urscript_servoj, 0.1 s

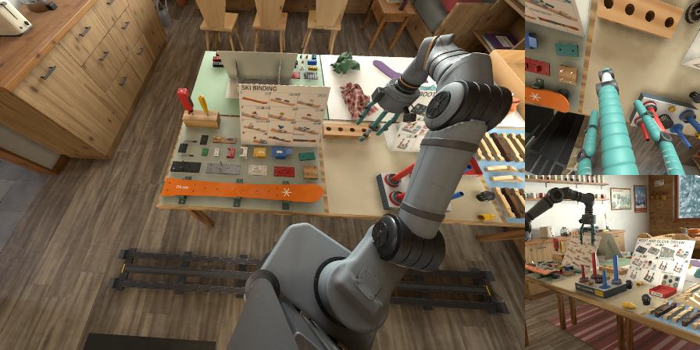R joints 12 -32 45 60 -23 92 -98, 626 142 246, -8 5 -100, 100 -1 -8, 87. Torso joints 816. Base. Camera -10 205 828, 35 25 -90, 58 -81 0
servoj([0.2040, -0.5558, 0.7913, 1.0557, -0.4062, 1.6109, -1.7058])
rq_move(82)
set_torso([0.816])
set_base([0.000, 0.000, 0.0000])

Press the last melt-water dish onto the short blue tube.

servoj([0.2110, -0.5393, 0.8073, 1.0842, -0.3455, 1.6165, -1.5120])
rq_move(32)
